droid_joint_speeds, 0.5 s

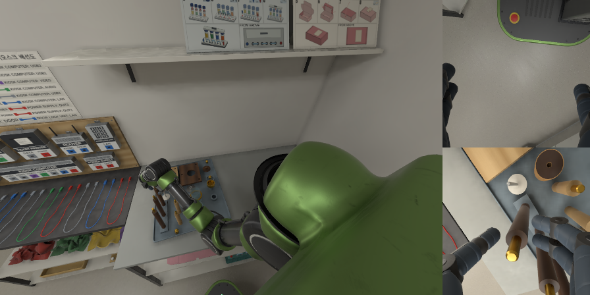R joints -5 20 103 14 -77 154, 645 -150 942, 16 -4 -99, -85 -52 -12, 35, tips 0 -27 146, 12 25 147, -12 25 147. L joints -1 -55 130 0 -108 1, 74 221 742, 12 0 -99, -99 0 -12, 126, tips 0 75 145, 12 -74 147, -12 -74 147. Torso joints 601. Base. Head -47 41. Camera 89 -61 1616, 52 -55 -65, -73 -68 0

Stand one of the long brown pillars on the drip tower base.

[0.00, 0.00, 0.00, 0.00, 0.00, 0.00, 1.00, 0.000, 0.030, -0.006, 0.000, -0.025, -0.003, 0.000, -0.025, -0.003, 0.00, 0.00, 0.00, 0.00, 0.00, 0.00, 0.00, 0.000, 0.000, 0.000, 0.000, 0.000, 0.000, 0.000, 0.000, 0.000, 0.000, 0.000, 0.000, 0.000, 0.00, 0.00]
